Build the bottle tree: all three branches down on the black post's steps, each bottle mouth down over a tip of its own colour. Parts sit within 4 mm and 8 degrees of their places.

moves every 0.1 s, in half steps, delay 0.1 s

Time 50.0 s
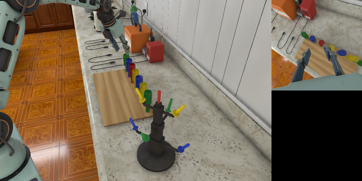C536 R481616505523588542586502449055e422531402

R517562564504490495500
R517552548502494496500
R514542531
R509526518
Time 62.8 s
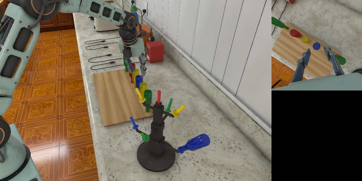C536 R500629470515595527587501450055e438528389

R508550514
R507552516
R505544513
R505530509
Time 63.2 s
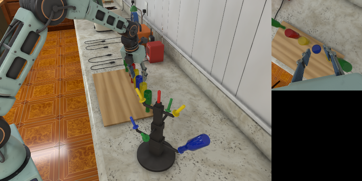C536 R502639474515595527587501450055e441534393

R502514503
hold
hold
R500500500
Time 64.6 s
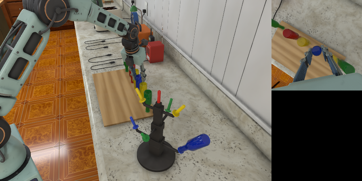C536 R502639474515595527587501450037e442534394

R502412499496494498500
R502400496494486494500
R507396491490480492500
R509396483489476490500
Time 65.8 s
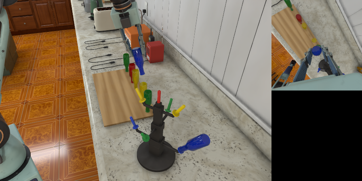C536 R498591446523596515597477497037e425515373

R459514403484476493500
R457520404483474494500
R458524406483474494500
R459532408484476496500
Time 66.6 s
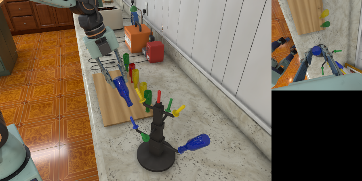C536 R482603407528596505590472534037e400507350

R500528477
R503518489498500501500
hold
hold
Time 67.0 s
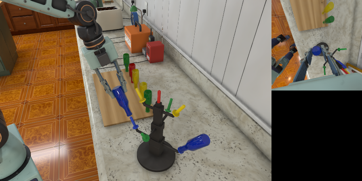C536 R482608402528596504589473535037e399507348

hold
hold
R505510497
R509520495
R512524493
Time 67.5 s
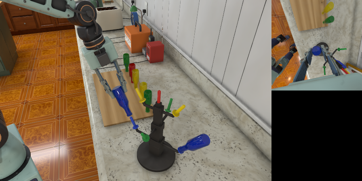C536 R482609402528596504589473535037e399507348

R512526493
R516538488
R518550487
R510544494497500495500
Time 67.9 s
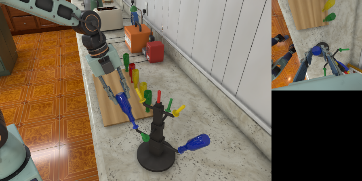C536 R485615400528596504589473535037e403508351

R498530501494500490500
R493516504
hold
hold
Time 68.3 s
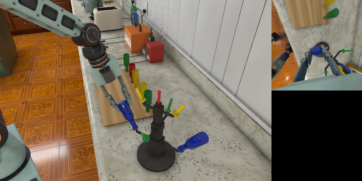C536 R485622400532595501588469536037e406508353

hold
hold
R501502497500500500518
hold
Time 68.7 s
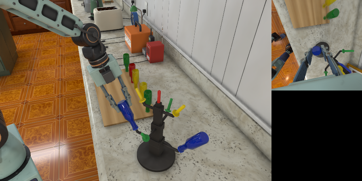C536 R485622400532595501588470536037e406508353

R500500500
hold
hold
R494490506
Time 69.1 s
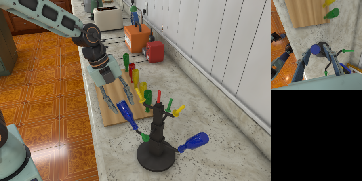C536 R485623400532595501588470536055e406508353

R482474513
R468468536504504500500
R457474568509508499500
R456486594514512501500
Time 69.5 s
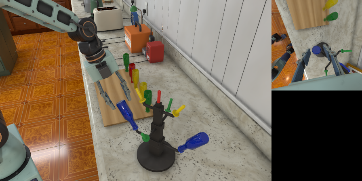C536 R482618403532595502589469535055e403508351

R462496604520516502500
R470500606525516504500
R476500608526516505500
R481502613526518505500
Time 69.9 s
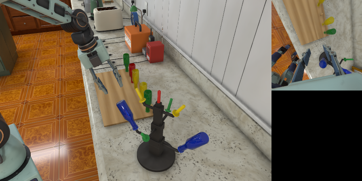C536 R474616425532594511592466521055e405508355

R488504612526518505500
R490506613526516505500
R494506611525516506500
R498508613526516508500
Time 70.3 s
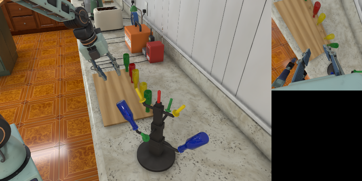C536 R470617449531592524595468502055e411510364

R503508610526516508500
R505508611526516508500
R507510610526516508500
R508512612527516510500
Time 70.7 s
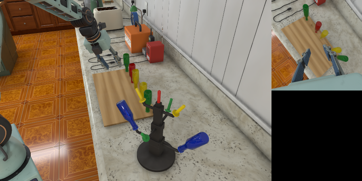C536 R471619473529588536595475484055e418515377

R512512609525514511500
R514512610525514511500
R518514608525516511500
R518518608523514512500
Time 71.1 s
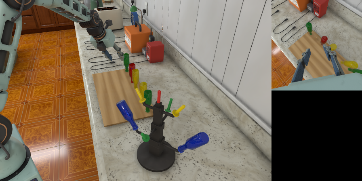C536 R473622500527582550594488468055e426526394

R521520606521512511500
R522524596516508507500
R521524585511504503500
R520524565507502500500
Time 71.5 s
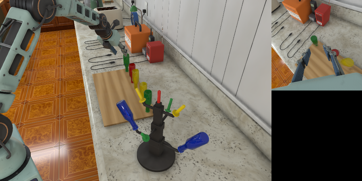C536 R476626520526578557592499460055e430536405

R517522544
R511516522502500499500
hold
R503500501
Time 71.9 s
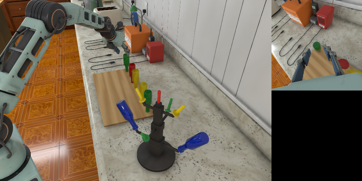C536 R479631531526577559591501459055e432546412

hold
hold
R503504501
R505514509
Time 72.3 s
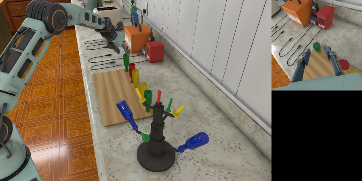C536 R480631531526577559591501459055e433546412

R510526520
R513536530
R514540531
R511534526
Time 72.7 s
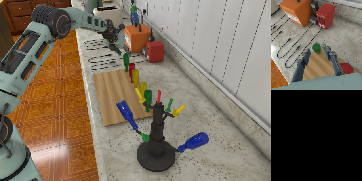C536 R482637535526577559591501459055e435555418

R509526518
R505512509
hold
hold
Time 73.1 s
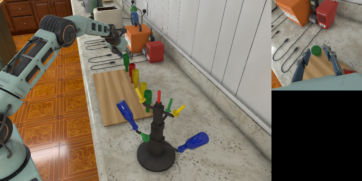C536 R483642539526577559591501459055e435560420

hold
R500500500501500502478
hold
R500500500500500500500
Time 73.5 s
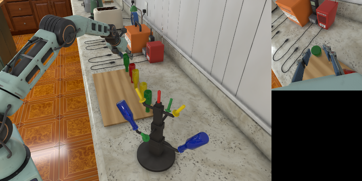C536 R483642539526577559591501459055e436559419

hold
hold
hold
R500496500
R500478500
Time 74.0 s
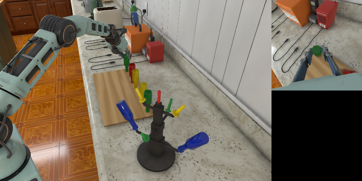C536 R483642539526577559591501459037e436559420

R502454499
R506426494
R510410485
R518404464
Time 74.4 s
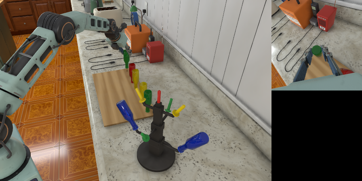C536 R484630538526576559591501459037e435553416

R529412443
R537422429
R542432422
R543442416
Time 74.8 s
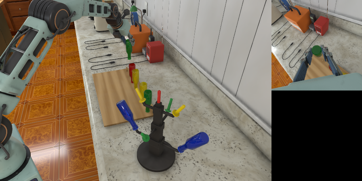C536 R489613527526576559591501459037e437542406

R547448411
R548452409497502502500
R549456406495502503500
R548462404489506504500
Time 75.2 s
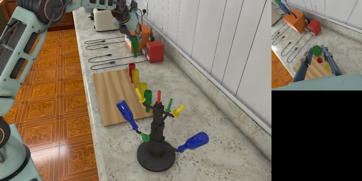C536 R499602508526577559591501459037e440531391

R549466403485508506500
R549470403483510510500
R549472403481510511500
R550472400480510510500
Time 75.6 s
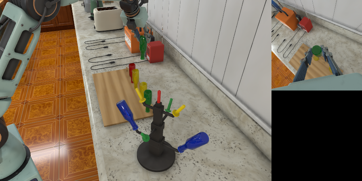C536 R509594487524583550589502454037e441526381

R549476399480512510500
R549480399482512509500
R549484399481512507500
R550486396479512508500
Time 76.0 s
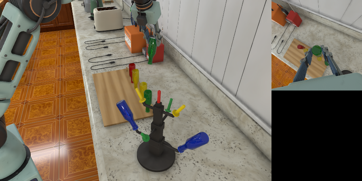C536 R521588463521591535584501446037e444525376

R546488398479512508500
R547492395481512507500
R545494396482510506500
R545500392482510506500
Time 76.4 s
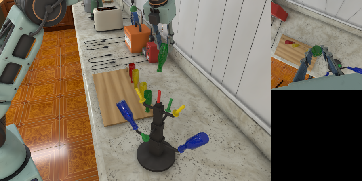C536 R531585440518596520580498439037e448527373

R539506398487508505500
R531514407490506503500
R521518422494504501500
R511524444
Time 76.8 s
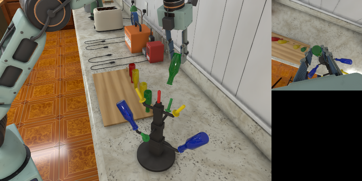C536 R538587421516598512577495436037e451528369

R501524467
R498514485
hold
hold
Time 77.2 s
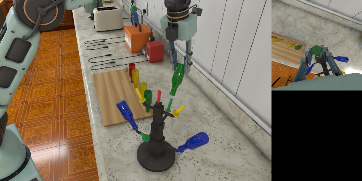C536 R539591412516598511576494435037e449526365

hold
R498510497499498498500
R495518491
R494522490
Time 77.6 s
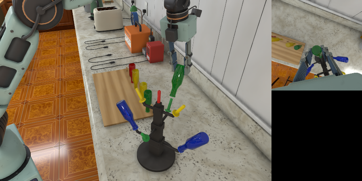C536 R539593412517598510577494436037e449525365

R492520491
R490528487
R486538480
R489536481
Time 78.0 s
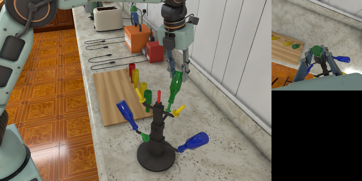C536 R537599409517598510577494436037e447523363

R492526486
R495516491
hold
hold
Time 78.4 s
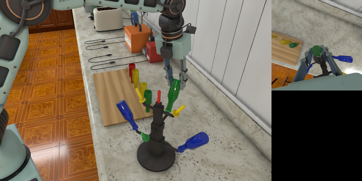C536 R535604407517598510577494436037e445522362

hold
R498500501500500500518
hold
hold
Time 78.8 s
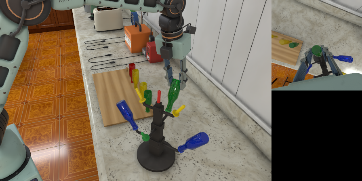C536 R535604407517598510577494436046e445522362

hold
R501496502
R502480503
R499460510
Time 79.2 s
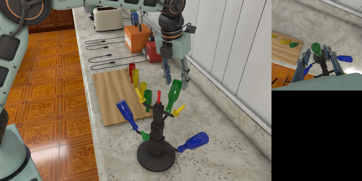C536 R535603407517598510577494436055e445522362

R483446526501500502500
R466442544
R449464558502502503500
R436494568503502505500
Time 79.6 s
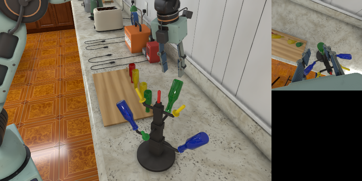C536 R530592414516598511577495436055e443521363

R434526569504500507500
R438546565503500505500
R446562558503500505500
R456574552
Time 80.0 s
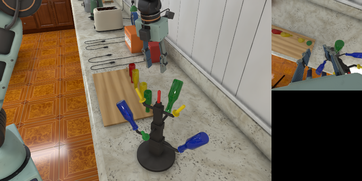C536 R516598428512598513576499435055e438519367

R468584544
R478588537
R489582528
R495572519
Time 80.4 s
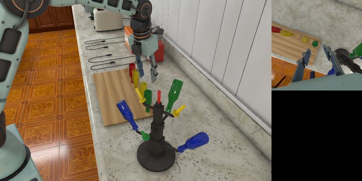C536 R510619438511599513576500435055e440522373

R500556512
R501538506
R501520502
hold
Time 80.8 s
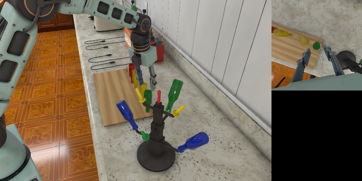C536 R510628440511598513576500435055e443524375

hold
hold
R502516503
R503534505
R504550507
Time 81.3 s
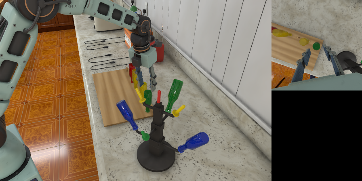C536 R510630440511598514576500435055e444526376

R505552509
R506544506
R505530504
R501516502
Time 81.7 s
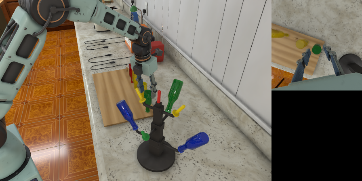C536 R511640441511599513576500435055e448529379

hold
hold
hold
hold
R502500499501500502478
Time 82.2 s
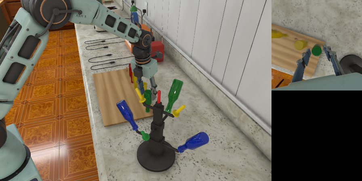C536 R511641442511598513576500435055e448530379

hold
R500500500
hold
hold
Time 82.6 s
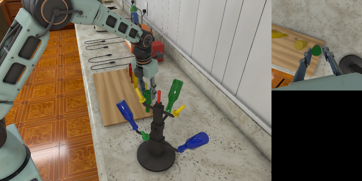C536 R512641441510598514576501435037e448530379

hold
Re505500492
Re515502482
Re522504475
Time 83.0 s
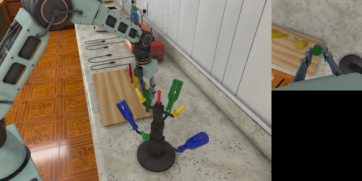C536 R511641442510598514576501435036e449530378

Re527508470
Re527510468
Re527512468
Re528514469
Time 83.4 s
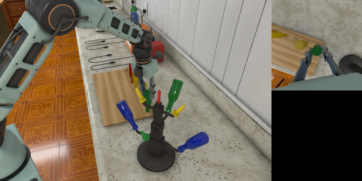C536 R511641442510599514576501435036e454531372

R502498499e528514469
R502482499e513504476
R501460502e495492484
R502434499e483482487
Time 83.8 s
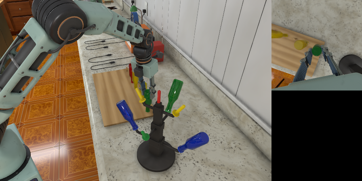C536 R512640441510598514576501435036e459533366

R505412497e477476486
R512398493e477476486
R518396487500500500500e480480486
R525396480e486486488
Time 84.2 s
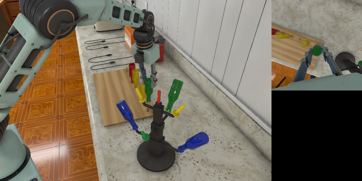C536 R513619440510598514576501435036e453528363

R530394475e490490487
R530402468e494494490
R530406461499502498500e494494490
R531404454
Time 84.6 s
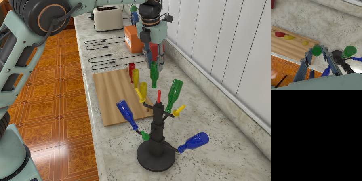C536 R519600435510598514576501436036e452526361

R528408446
R524414439502502499500
R520420432505506497500
R515422424509510495500
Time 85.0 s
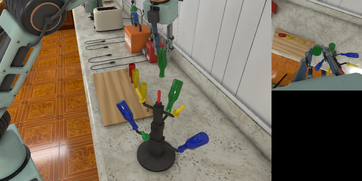C536 R525578422512598515575501434036e449524355

R508430416510512494500
R498440410510512494500
R490448408512514493500
R482458404512514493500
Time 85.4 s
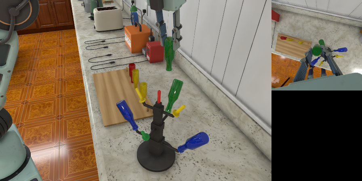C536 R526563404518596522569503428036e436516345

R475466399513514495500
R466478399513514495500
R461488402511512496500
R454500404511512496500
